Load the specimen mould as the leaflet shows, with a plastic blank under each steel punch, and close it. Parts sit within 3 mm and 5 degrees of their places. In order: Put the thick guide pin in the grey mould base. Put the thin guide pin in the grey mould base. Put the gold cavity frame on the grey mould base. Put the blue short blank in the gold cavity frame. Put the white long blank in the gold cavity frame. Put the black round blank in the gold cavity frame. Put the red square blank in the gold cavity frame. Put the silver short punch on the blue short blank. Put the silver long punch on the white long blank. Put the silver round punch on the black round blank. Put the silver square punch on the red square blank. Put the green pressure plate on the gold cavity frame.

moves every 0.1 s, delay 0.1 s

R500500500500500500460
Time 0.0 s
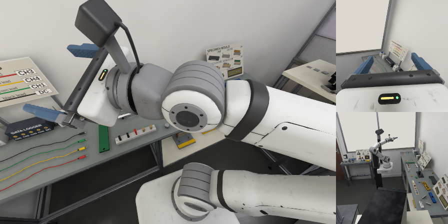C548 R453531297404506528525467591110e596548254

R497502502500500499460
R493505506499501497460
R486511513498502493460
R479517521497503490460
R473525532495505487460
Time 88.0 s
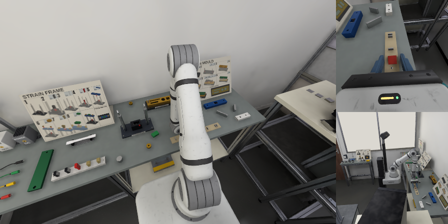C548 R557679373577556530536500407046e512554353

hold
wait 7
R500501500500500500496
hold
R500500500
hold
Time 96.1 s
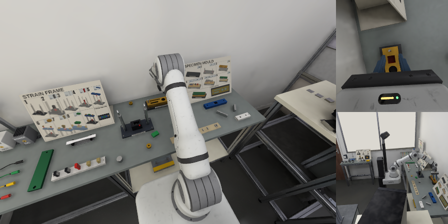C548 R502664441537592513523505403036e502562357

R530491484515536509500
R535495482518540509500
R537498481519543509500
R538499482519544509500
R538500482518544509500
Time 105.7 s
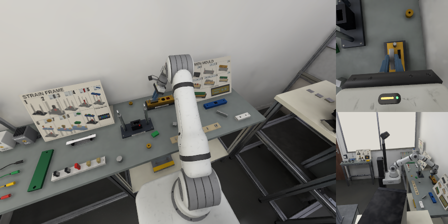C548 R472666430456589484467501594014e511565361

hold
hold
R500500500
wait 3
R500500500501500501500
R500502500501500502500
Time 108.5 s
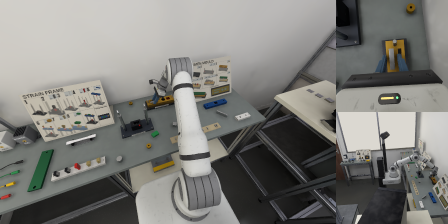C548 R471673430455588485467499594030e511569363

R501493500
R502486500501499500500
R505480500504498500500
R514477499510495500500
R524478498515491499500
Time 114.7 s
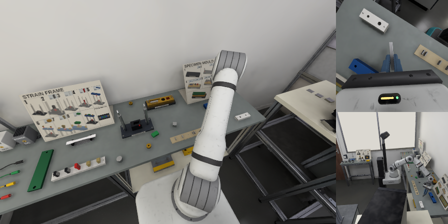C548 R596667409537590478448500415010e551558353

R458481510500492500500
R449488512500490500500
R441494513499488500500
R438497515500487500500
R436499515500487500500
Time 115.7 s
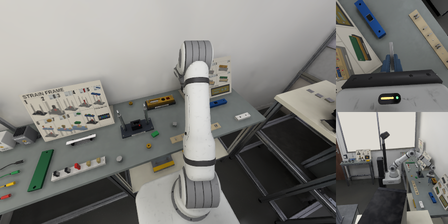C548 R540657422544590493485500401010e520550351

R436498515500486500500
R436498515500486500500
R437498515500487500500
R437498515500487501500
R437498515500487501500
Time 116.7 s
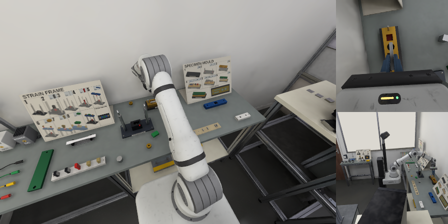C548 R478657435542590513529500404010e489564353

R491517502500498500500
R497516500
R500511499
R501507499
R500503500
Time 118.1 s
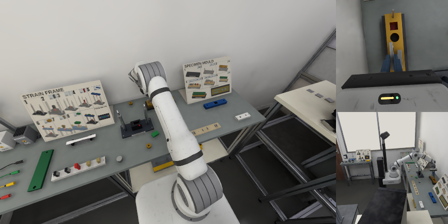C548 R472667436541590515533500406010e485570355

R500503499
R500502500
R500502500
R500503500
R500504500
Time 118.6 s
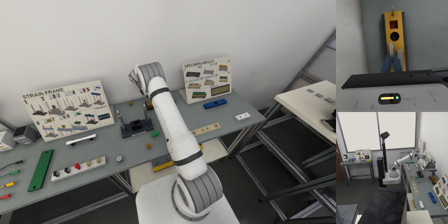C548 R472669436541590515533501406010e485571355

R500505500
R500506499
R500506499
R500504500
R500502500
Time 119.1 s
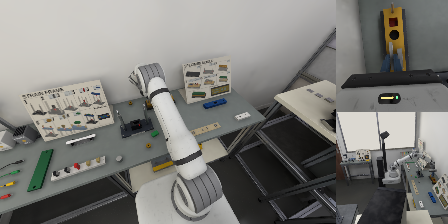C548 R472672436541590515533501406010e484572356

hold
hold
R500500499500500500510
R500500500500500500504
R500499500
R501497500
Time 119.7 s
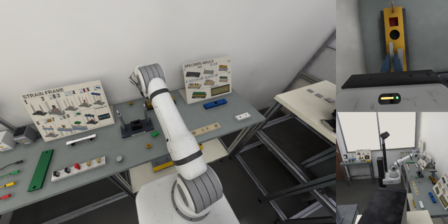C548 R472672436541590515533501406013e484573356

R501493499
R500485498
R499477496500498500500
R497467491500496500500
R495459485500493500500
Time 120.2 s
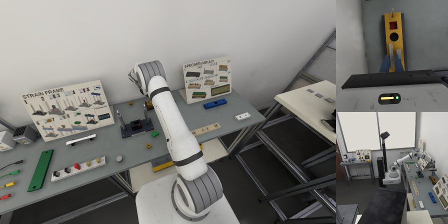C548 R472665435541590516535501406014e485569354

R492454477500490501500
R491452470499487501500
R489451464499485500500
R487451461499484500500
R487452459499483500500
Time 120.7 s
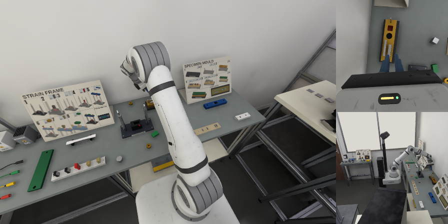C548 R467641421536590524554501416014e488547339

R487453458499483501500
R486456456499483501500
R485460454499483500500
R484467451499483500500
R483473448499483500500
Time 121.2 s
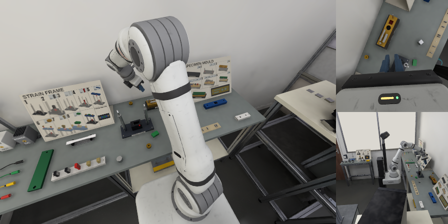C548 R460619398526590534577501437014e496528314

R483482444499482500500
R482491442499482500500
R481501441498483500500
R481508441498483500500
R482517443498483500500
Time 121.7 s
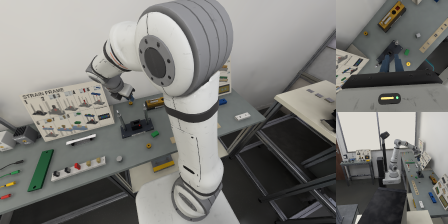C548 R451613368515591539593500464014e505519293

R483525446499483501500
R483534450499482501500
R484540452498482500500
R485544455498483500500
R486547457499483500500
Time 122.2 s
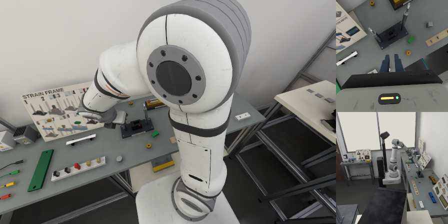C548 R443629341502591541600500495014e508518285

R486549457499482500500
R486549458498483500500
R487548462498484500500
R489545467499486500500
R492538474499490500500
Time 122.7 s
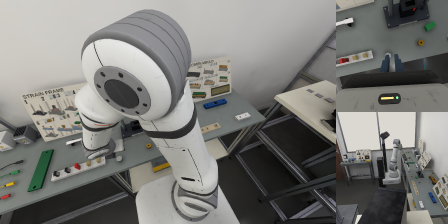C548 R437653321491592539597499524014e494521285

R495530482499493501500
R497521490499496501500
R499513495
R499506499
hold
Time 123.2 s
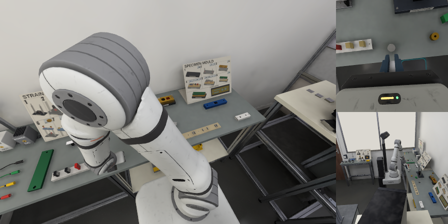C548 R435665314487592537594500533014e481526284

hold
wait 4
R500500501
hold
hold
hold
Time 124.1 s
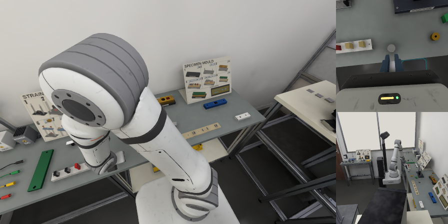C548 R435665314487592537595500533014e480527285

R499501501500499500536
R499502502
R499504504
R498505505
R497507507
R497508508
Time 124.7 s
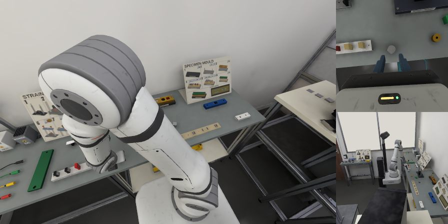C548 R434667316487592537594500534043e478528286

R497508509
R497508509
R497508508
R497508508
R498510507
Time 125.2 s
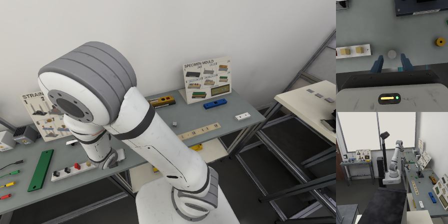C548 R433671320487592537594500534050e474531289

R498511505
R499513503500500499500
R499512502
R500510501500500500500
R500506500
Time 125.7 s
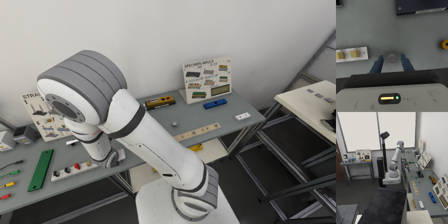C548 R432677322488592537594499533050e468535292

hold
hold
hold
R500500500500500500460
R500500500500500500460
R500500500500500500460
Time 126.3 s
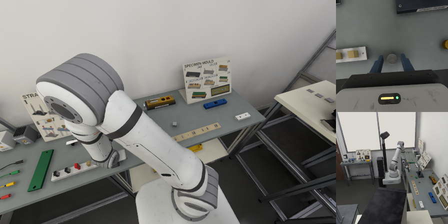C548 R432679322487592537594500533049e466536293

R500500500500500500460
R500500500500500500465
hold
R500498500
R500496500
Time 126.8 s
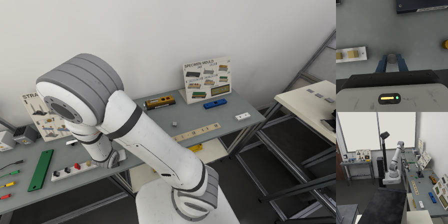C548 R432679322487592537594500533029e466536293

R500490500
R500483500
R501473501
R502464504500502500500
R505457509500504500500
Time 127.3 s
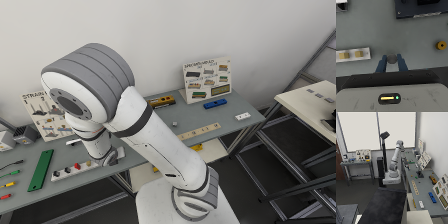C548 R432670323487592537594500533029e473532291

R508452515500507500500
R511450522500510500500
R515450529500513499500
R518452535500515499500
R520451538500517500500
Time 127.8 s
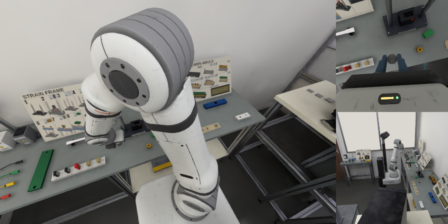C548 R437645334494592538599500517029e494521288

R521451540501518500500
R521452541501518499500
R521455543500518499500
R522459545500518500500
R525465548501518500500
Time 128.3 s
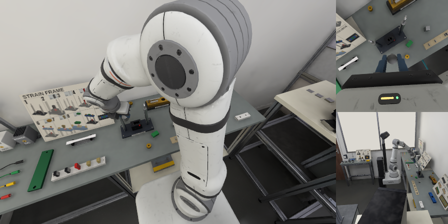C548 R448621355505593537599500486029e508518287

R526471551501518499500
R527480554501518499500
R528489557501517499500
R529498557501517499500
R528505557501518499500
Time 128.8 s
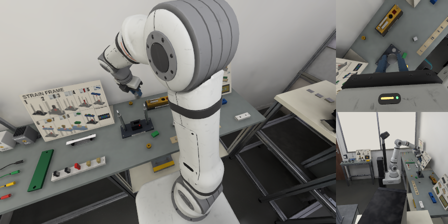C548 R462610382517593534590500456029e507519295

R527515555501518499500
R527524553501518500500
R526532550501518500500
R524538546501518499500
R522544543501518499500
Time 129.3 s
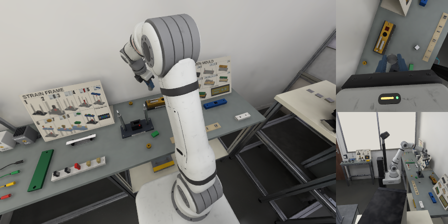C548 R475620409527593527571500430029e501528317

R521547541501518499500
R521548540501517500500
R520549539501517500500
R518548535501516499500
R515545530501513499500
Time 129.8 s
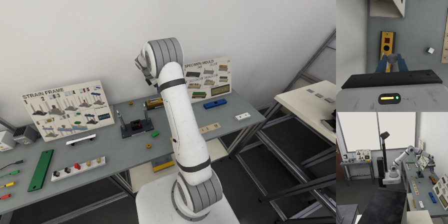C548 R485644430534593517546500411029e497545341

R512541523501510500500
R508536515501507500500
R505530509501504499500
R501523504
R500516501
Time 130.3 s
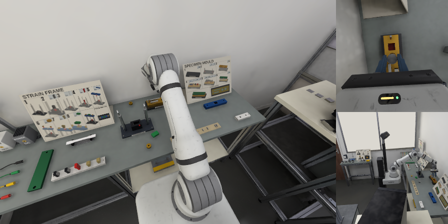C548 R490663439537592513533500406029e496562355

R500510499
R500505499
hold
hold
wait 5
R501501499500500501500
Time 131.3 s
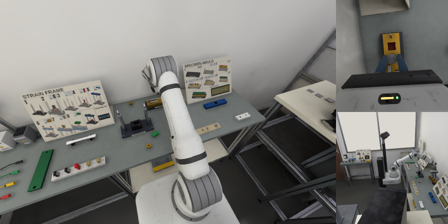C548 R490666439537592513533500406029e496565357

R501502499
R501503499500500501500
R500503500
R500503500
R500503500
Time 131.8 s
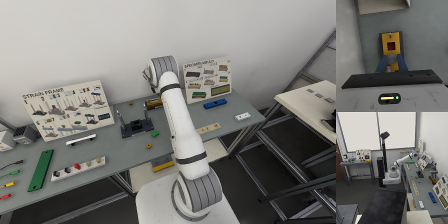C548 R490668439536593513533500406029e496565357

R500503499
R500504499
R500505499
R500506500
R500506500
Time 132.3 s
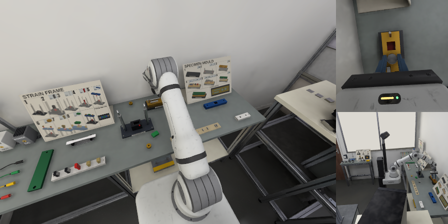C548 R490670439536593513533500406029e496566357

R500505500
hold
hold
R500500500500500500517
hold
hold
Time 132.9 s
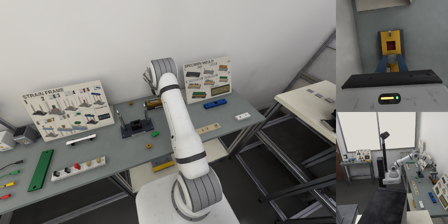C548 R490672439536593513533500406029e495568358

hold
hold
hold
hold
R500497500
R501493499
